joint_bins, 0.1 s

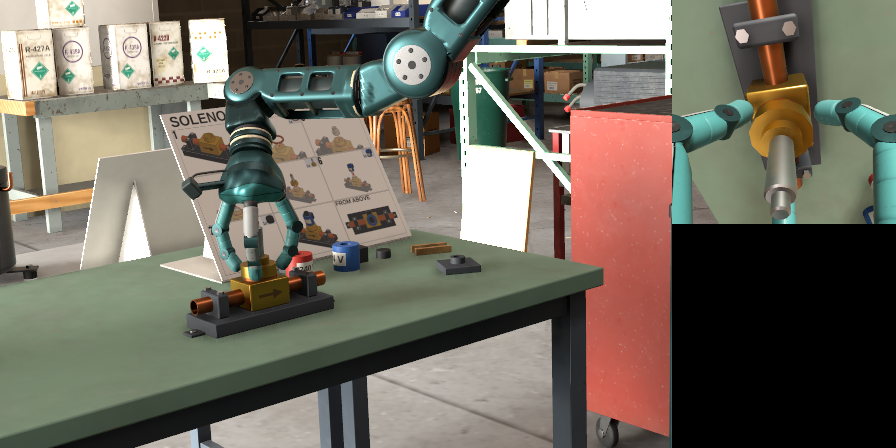R joints -11 33 56 37 -103 72, 509 147 80, 0 0 -100, 54 -84 1, 57, tips 0 -37 152, 31 18 152, -32 18 152. Torso joints 845. Base. Camera -461 1349 444, 56 -81 -20, -83 -56 -5

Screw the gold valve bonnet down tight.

125 135 114 116 120 100 93 128 130 128 126 127 128 130 127 128 128 128 128 128
